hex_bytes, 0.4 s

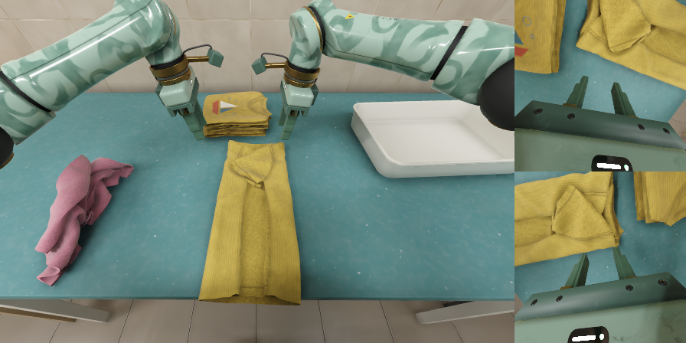R 68 307 414, -14 99 2, -3 -2 100, 44. L -135 290 392, 18 98 2, 9 0 -100, 43. Base. Head 0 49. Camera 416, 0 75 66, 100 0 0

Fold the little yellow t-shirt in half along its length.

7F38638477FE80080E9888937518827F57F28369B1800800800800800
